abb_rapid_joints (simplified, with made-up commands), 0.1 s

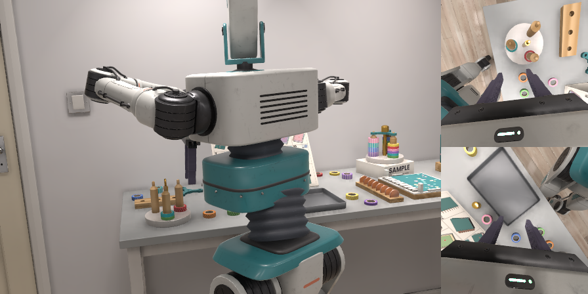R joints 84 71 -83 130 -83 100 44, 298 -297 155, -17 -4 -98, -25 97 0, 63. L joints 103 9 -102 104 -81 81 -25, 365 -8 151, 3 6 -100, 88 -47 0, 66. Torso joints 380. Base. Camera -773 776 509, 76 -62 -19, -63 -77 -5
T_ROB_R: MoveAbsJ [84.5,71.5,-82.7,129.5,-82.8,100.1,44.0], v10, fine, tool0;
T_ROB_R: g_MoveTo 62.8;
T_ROB_L: MoveAbsJ [103.5,9.0,-102.2,104.3,-80.7,80.8,-25.0], v10, fine, tool0;
T_ROB_L: g_MoveTo 66.0;
Set_torso [379.8];
Set_base [0.0,0.0,0.0];

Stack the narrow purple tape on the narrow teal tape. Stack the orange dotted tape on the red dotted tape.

T_ROB_R: MoveAbsJ [82.5,83.0,-83.1,131.7,-82.8,99.4,41.2], v500, fine, tool0;
T_ROB_L: MoveAbsJ [100.4,2.2,-104.4,97.6,-81.7,76.7,-17.9], v300, fine, tool0;
Set_base [-0.1,-0.1,0.0];
